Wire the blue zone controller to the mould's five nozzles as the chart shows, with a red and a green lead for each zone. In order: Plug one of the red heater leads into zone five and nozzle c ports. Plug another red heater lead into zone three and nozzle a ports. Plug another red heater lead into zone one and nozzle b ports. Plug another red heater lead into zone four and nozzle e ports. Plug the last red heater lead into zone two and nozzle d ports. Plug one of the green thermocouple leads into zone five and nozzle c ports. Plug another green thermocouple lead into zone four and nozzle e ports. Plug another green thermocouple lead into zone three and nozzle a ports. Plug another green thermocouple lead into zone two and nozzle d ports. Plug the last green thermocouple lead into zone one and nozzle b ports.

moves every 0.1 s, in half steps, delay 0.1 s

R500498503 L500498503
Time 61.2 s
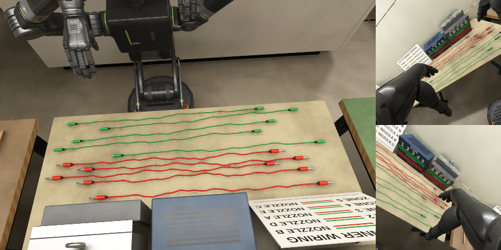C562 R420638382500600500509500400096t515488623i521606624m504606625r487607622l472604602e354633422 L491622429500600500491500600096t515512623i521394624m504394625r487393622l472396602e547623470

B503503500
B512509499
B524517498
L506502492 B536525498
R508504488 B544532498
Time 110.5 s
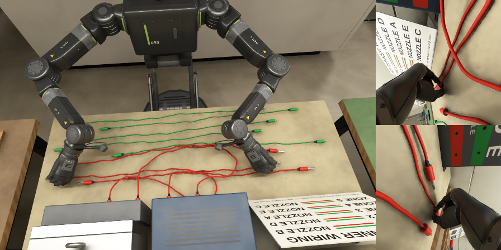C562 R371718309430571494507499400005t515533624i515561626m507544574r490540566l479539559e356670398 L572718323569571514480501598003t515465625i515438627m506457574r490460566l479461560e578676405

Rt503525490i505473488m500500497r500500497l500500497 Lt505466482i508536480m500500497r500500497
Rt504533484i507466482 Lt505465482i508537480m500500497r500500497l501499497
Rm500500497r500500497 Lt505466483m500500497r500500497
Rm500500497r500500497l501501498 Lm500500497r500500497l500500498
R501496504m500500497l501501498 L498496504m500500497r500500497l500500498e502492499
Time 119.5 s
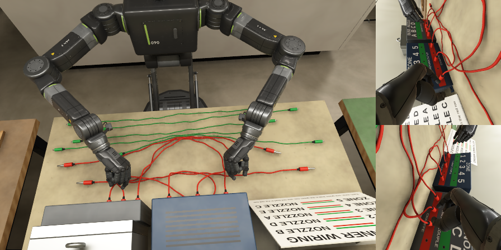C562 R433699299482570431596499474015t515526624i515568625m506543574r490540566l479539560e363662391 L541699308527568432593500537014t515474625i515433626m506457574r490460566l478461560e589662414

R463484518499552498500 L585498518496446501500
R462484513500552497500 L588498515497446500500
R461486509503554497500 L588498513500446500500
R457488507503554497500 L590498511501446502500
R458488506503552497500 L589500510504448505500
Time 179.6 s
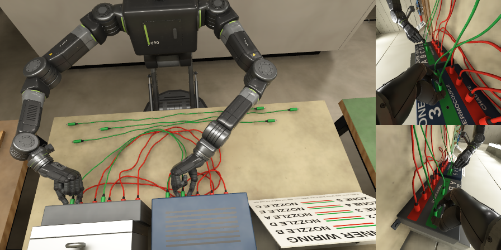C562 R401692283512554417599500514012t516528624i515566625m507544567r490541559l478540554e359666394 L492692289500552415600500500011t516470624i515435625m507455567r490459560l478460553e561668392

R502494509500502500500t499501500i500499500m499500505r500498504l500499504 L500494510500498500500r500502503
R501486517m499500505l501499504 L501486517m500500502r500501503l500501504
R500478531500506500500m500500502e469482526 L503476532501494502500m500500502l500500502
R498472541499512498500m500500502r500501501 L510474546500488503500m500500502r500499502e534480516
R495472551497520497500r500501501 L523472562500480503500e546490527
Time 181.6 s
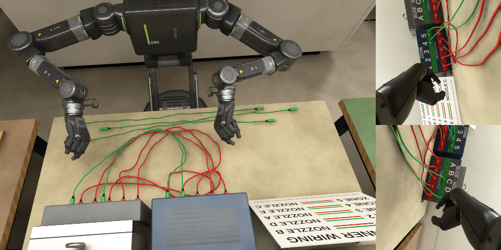C562 R391691325448553433576493435011t515529624i515565626m506543574r490540566l479539560e338661422 L539691339561557445562508578011t515471624i515435625m507457574r490460566l478461559e592674422

R488516551512540490500 L588514565510458510500
R488518551514538489500 L588514565512458511500
R487520550515538487500 L585518565511458514500
R486522548516538484500 L585522565511460517500
R486526546516540482500 L581526563511460517500
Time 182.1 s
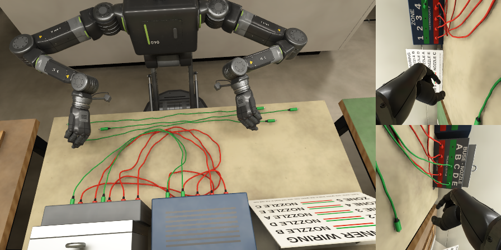C562 R387697338435565460549495413011t515529624i515565626m506543574r490540566l479539560e339662420 L562696357569568475529506595011t515471624i515435625m507457574r490460566l478461559e599671435

R486528543515538480500 L574530561510460518500
R490530535512534483500 L558534551507462515500
R490528526510530487500 L546534540507468512500
R494524515508522491500 L528528524506478508500
R495518507505514493500 L515518511504486505500
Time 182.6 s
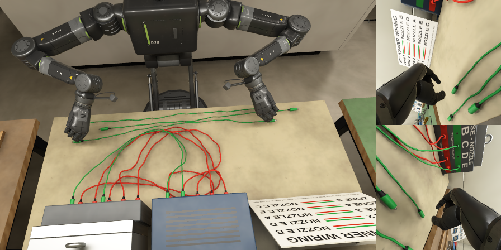C562 R384704349438577487520499402011t515529624i515565626m506543574r490540566l479539560e340664418 L577704371563578501498501600011t515471624i515435625m507457574r490460566l478461559e604667449

R500510503 L503510503501492502500
hold
hold
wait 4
R497500500 L499498498
R496500498
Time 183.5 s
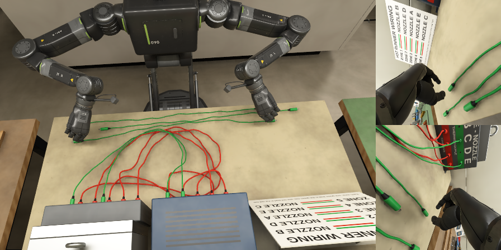C562 R384706349439579490516500401011t515529624i515565626m506543574r490540566l479539560e341665417 L578706372561579505493500600011t515471624i515435625m507457574r490460566l478461559e604667449

L497498500
R500500500500502500500
hold
L500498500
R498500501500500503500 Le502490499
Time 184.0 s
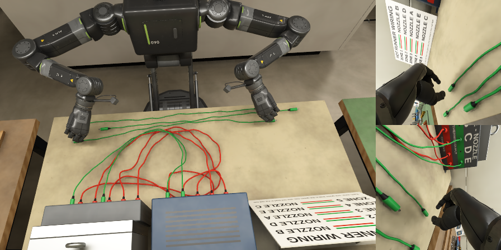C562 R384707349439579491515500401011t515529624i515565626m506543574r490540566l479539560e341665417 L578706372562579505493500600011t515471624i515435625m507457574r490460566l478461559e604667448

R498502501499500506500 L500502500501500494500
R498508501499500511500 L503508500500500487500
R500516500497500521500 L503518500502500480500
R497524500496502527500 L504524502502500475500
R497528500496502529500 L504528502503500469500
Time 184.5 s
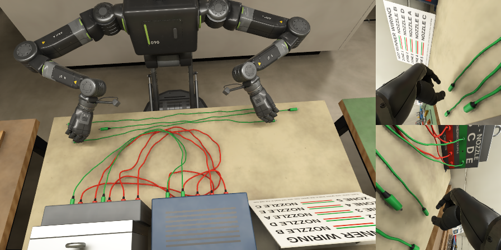C562 R383708349433573490515500401011t515529624i515565626m506543574r490540566l479539560e342667414 L579708372567574505493500600011t515471624i515435625m507457574r490460566l478461559e603668446

R497528500496502529500e521516472 L504528502501500470500
R498530501495502525500 L504530502502500475500
R498528501497502518500 L504530502502500480500
R497526503499500511500 L501528502
R497520500 L500520503
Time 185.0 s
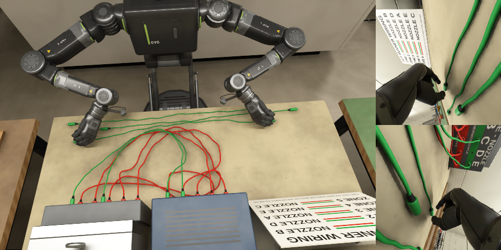C562 R382715349418556489513500401011t515529624i515565626m506543574r490540566l479539560e348672408 L581715372583556506493500600011t515471624i515435625m507457574r490460566l478461559e600675441

R498512501 L500510503
R501506502 L500504500
L500502500
hold
Rt501499500
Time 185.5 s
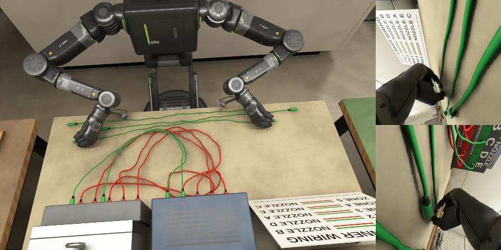C562 R382719349417554489513500401011t515529624i515565626m506543574r490540566l479539560e348674408 L581718372583555506493500600011t514471624i515434625m507457574r490460566l478461559e600677441

hold
Rt501501500i500498500 Lt501498500i500501500
Rt501505500i501495500 Lt501495500i501505500
R498502501i501494500
Ri501493500 Lt501495500i501506500
R498502501t500504500i501492499 Lt501495500i501506500
Rt500504500i501491499 Li501507500
Rt500504500i501491499 Lt500495500i501508499
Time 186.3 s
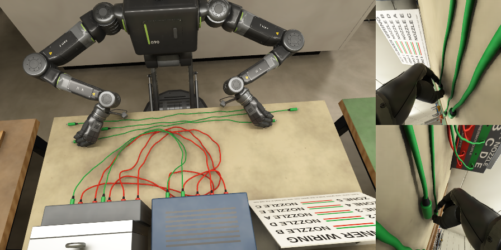C562 R382718349417554488514500401005t515533624i515562627m506543575r490540566l479539560e348674408 L581718372583555506493500600004t515466625i515437626m507457574r490460566l478461559e600677441

Rt501500500i501493499 Lt500497500i501509499
Rt501508497i502488496m500500499l500500499 Lt501492497i502511496
Rt502518493i504479491m500500497r500500497l500500498 Lt502483493i504520492m500500497r500499498l501500498
Rt503526489i505473487l501500497 Lt503474489i505528487r500500497
Rm500500497r500500497 Lt503475489m500500497l501500497
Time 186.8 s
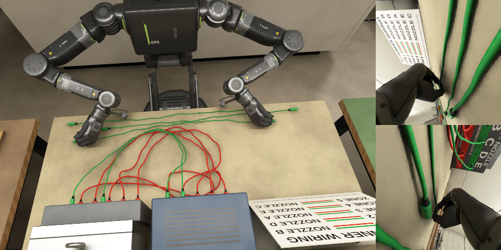C562 R382718348417554488513499401000t515536624i516558626m506543573r490540565l479539559e348674408 L581718372583555506493500600000t515463624i516441626m507457573r490460565l479461559e600677441

Ri505473487m500500497r500500497l501501497 Lm500500497r500500497
Rm500500497 Lt503477490m500500497r500500497l500500498
Rm500500497r500500497l500500498 Lm500500497r500500497l500500498
Rm500500497r500501497l500500498
Lm500500497r500499497l500499498
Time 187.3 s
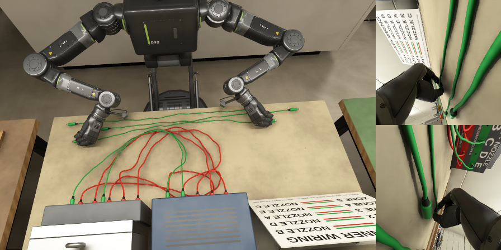C562 R382718348417554488513499401000t515537624i516558626m506544569r490540560l479540555e348674408 L581718372583555506493501600000t515462624i516441626m507457568r490460561l479460555e600677441

Rm500500497r500501498l500501498
Lm500500497r500499498l500499498
Rm500500497r500501498l500501498
Lt504477490m500499498r500499498l500499498
hold
R500500503m500501498r499502499l500501499
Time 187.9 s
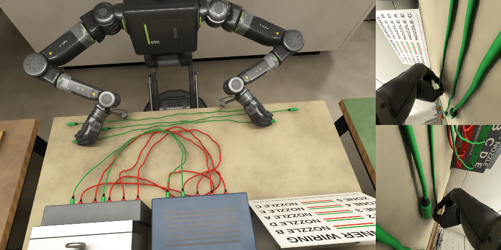C562 R382718348417554488513500401000t515537624i516558626m506544564r490541556l478541551e348674408 L581718372583555506493501600000t515462624i516441626m507456564r490459557l478459552e600677441

R500494503 L497496503m500499499r499498499
R504484499502496499500 L494486499503504500500
R509472492502490496500t503522491i505474488 L490472488501510502500
R517462483504484492500t502515495i503482493 L485462473500516503500t503482493i503523491
R527456470503478487500t501510497i502486495 L476456455501524507500t502490496i501515494
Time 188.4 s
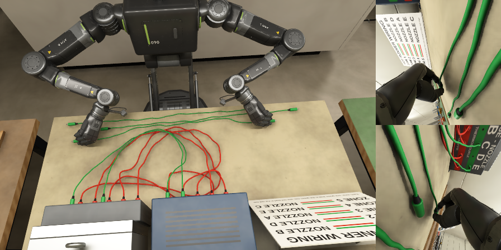C562 R384715347418556485518501402000t515536624i516558626m506545562r490543556l478542550e348673408 L579715370583555503497499600000t515462624i517441626m507455562r490457556l478458551e600676440

R534454456504470483500 L467456439500532510500t502490497i502514495
R542458447506464479500i502487495 L460458424500538510500t502488496i503515495
R548462442507462481500t502514495i503485494 L455460418500540510500t502484494i503516494
R557462443507460481500t502517494i503482493 L445462418500542510500t502481493i503519493
R560464447507460484500t502520493i503480492e508480485 L436466426502544509500t502479492i503521491
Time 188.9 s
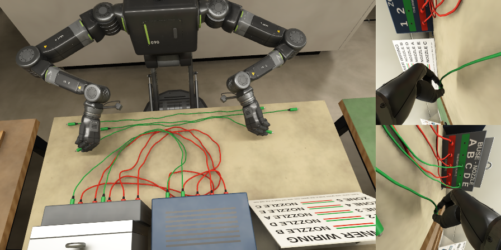C562 R395705334434568468545501411001t515535624i516557626m506545562r490543556l478542550e346667409 L570704351576562479527499596001t516464624i516442626m507455562r490457556l478458551e599673436

R564466452505460488500t503522491i504478490e512480480 L427470433501544507500t502477491i504524490
R568468457504458492500t503524490i505475489e516482476 L419472440501544504500t503474489i505526488
R570468463503458495500t503525489i505474488 L414474446501542504500
R573466466502460496500 L409474450500542503500t503475489e476494452
R573466466499460498500 L408476452498542501500
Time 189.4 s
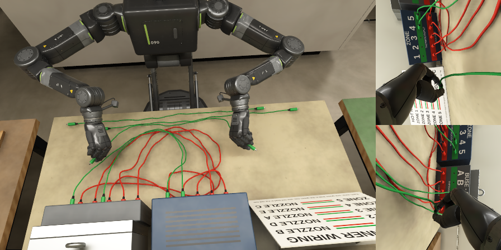C562 R413697322455575451574501433000t515536624i516557626m506545562r490543556l478542550e350662403 L549698334560566454561500579000t516463624i516442626m507455562r490457556l478458551e595673426

R571464467496460501500 L409476453497542500500
R570464468494460502500 L411476452497542500500
R571468467491460502500 L409478450496542498500
R572478464487460503500 L411480449493542498500
R571490460483460504500 L414484446492542496500
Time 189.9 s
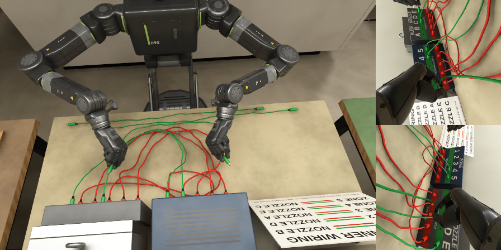C562 R432689312474571435593500463000t515536624i516558626m506545562r490543556l478542550e357660395 L525692320540564434586500552000t516463624i516442626m507455562r490457556l478458551e587672413

R564502455481460505500 L422488440490542498500
R557510450480460504500e534504475 L431494435490542498500
R545516447480464501500e533504478 L445502434490540498500
R533518449483468501500 L462506438490534498500
R520516458487474500500 L479508450492526499500
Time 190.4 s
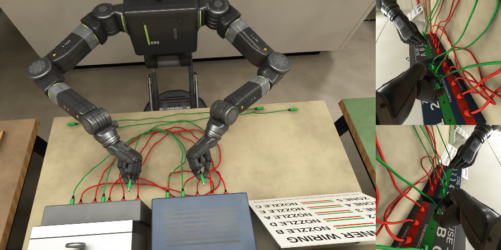C562 R448691298497559419600500496000t515536624i516558626m506545562r490543556l478542550e366661388 L506691302515557419598500518000t516463624i516442626m507455562r490457556l478458551e576670401

R510510468490482500500t504522491i504475489 L491508464496518501500
R505504481494490499500t503520492i503478490 L498500478496512501500t502477490i504525489
R501500492497494500500t503513496i502485495 L500498490t501484494i502517493
R500498500t502511497i500487495 L500498500500502500500t501489497i501513496
Ri497486495 L500498503
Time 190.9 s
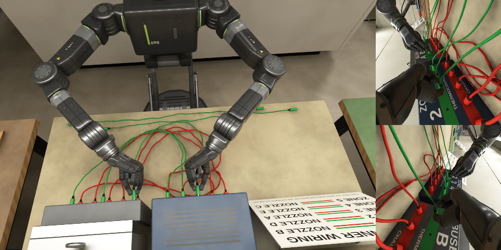C562 R450693291507554416600500508000t515536624i519558626m506545562r490543556l478542550e371663385 L503692295505554416600500506000t516464624i516442626m507455562r490457556l478458551e571669398

Rt503512496i500487495 Lt501488496
hold
hold
hold
hold
